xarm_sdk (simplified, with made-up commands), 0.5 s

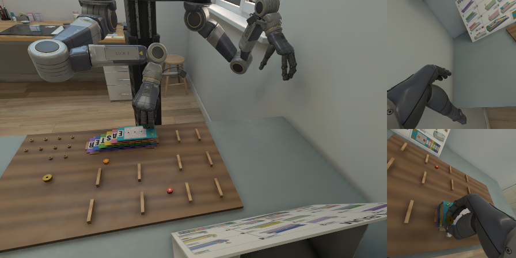R 433 -139 872, 0 0 -100, 78 -63 0, 13, tips 15 33 124, 24 61 125, 6 62 125, -10 42 57, -22 42 51. L 496 338 1032, 4 1 -100, -99 -10 -4, 96, tips 15 12 123, 21 -106 124, 4 -106 125, -13 -107 122, -28 -104 102. Base. Camera 1000 -304 1311, -67 41 -62, 46 88 8
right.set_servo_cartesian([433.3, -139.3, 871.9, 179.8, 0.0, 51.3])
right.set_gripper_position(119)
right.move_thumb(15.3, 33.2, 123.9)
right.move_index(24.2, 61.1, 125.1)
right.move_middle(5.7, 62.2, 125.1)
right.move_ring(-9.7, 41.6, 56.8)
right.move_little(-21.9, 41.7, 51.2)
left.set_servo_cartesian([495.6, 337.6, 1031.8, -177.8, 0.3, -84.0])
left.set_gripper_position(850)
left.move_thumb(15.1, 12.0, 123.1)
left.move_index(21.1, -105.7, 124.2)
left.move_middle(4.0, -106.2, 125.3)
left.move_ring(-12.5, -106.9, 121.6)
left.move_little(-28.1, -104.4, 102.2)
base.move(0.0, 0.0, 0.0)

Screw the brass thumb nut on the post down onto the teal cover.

right.set_servo_cartesian([432.8, -141.2, 871.9, 180.1, 0.1, 82.1])
right.set_gripper_position(204)
right.move_thumb(16.5, 29.6, 124.0)
right.move_index(24.2, 66.6, 125.2)
right.move_middle(5.7, 67.5, 125.2)
right.move_ring(-9.9, 41.0, 57.2)
right.move_little(-21.8, 41.4, 52.1)
left.set_servo_cartesian([495.1, 337.2, 1032.3, -177.8, 0.3, -84.0])
left.move_thumb(15.0, 12.0, 123.1)
base.move(0.1, 0.2, 0.0)
